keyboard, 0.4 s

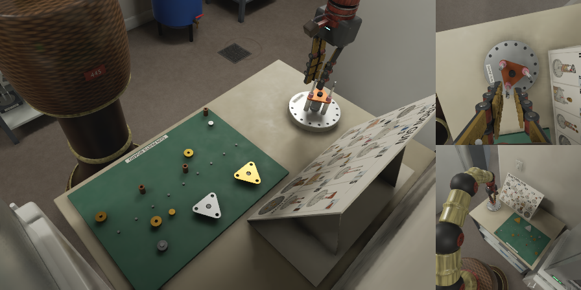R 270 525 651, -1 100 0, 58 0 -82, 20. Base. Camera 666, 2 78 63, 100 -2 0

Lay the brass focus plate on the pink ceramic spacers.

> a25 r31 s30 e11 z40
